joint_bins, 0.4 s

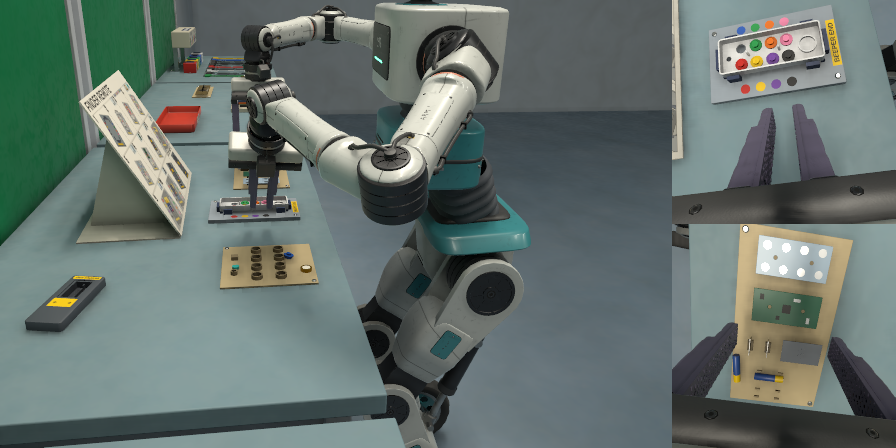R joints 98 63 -99 117 -88 86 -39, 401 -279 880, 1 0 -100, 100 6 1, 98. L joints 48 55 -53 126 -98 71 -27, 384 100 865, 10 -54 -84, -99 -7 -7, 20. Torso joints 316. Base. Camera 334 1197 1252, -8 -93 -37, -100 8 2

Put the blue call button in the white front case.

128 128 128 128 128 128 128 196 90 210 148 154 162 81 76 40 128 128 128 128
